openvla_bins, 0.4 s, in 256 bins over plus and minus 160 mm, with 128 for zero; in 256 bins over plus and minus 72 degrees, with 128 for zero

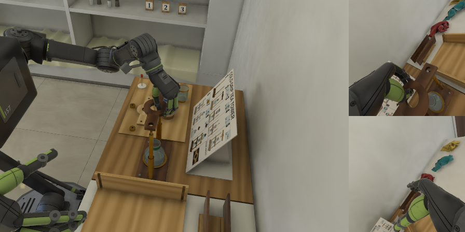R -180 113 440, 71 -18 69, 51 80 -32, 96, tips 15 -12 123, 21 106 124, 4 106 125, -13 107 122, -28 104 102. L -38 -19 914, -9 75 66, -82 -43 37, 12, tips 15 -31 124, 24 -59 125, 7 -58 125, -10 -43 56, -22 -42 51. Base. Camera 1699, 7 -73 -68

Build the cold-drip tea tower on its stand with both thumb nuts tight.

128 128 128 128 128 128 255 128 128 128 128 128 128 128 128 128 128 128 128 128 128 128 127 140 141 128 128 128 0 128 128 128 128 128 128 128 128 128 128 128 128 128 128 128 128 128 128
